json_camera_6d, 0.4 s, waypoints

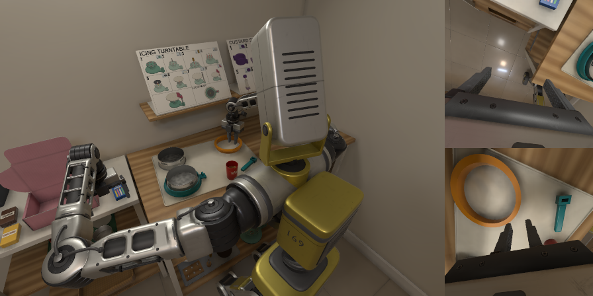R 55 -39 1121, 2 81 58, 84 30 -45, 28. L -389 190 714, 3 81 58, 78 -38 49, 110. Base. Camera 725, -2 -81 -58
{"right": {"position": [0.055, -0.039, 1.121], "rotation": [0.542, -0.495, 0.679, 0.840, 0.302, -0.451], "gripper": 0.028}, "left": {"position": [-0.389, 0.190, 0.714], "rotation": [-0.620, -0.445, 0.647, 0.784, -0.377, 0.492], "gripper": 0.110}, "base": [0.000, 0.000, 0.000]}

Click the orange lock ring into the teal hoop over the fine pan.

{"right": {"position": [0.089, -0.043, 1.159], "rotation": [0.696, -0.431, 0.575, 0.718, 0.396, -0.573], "gripper": 0.028}, "left": {"position": [-0.389, 0.190, 0.714], "rotation": [-0.618, -0.444, 0.649, 0.785, -0.377, 0.491], "gripper": 0.110}, "base": [0.000, 0.000, 0.000]}
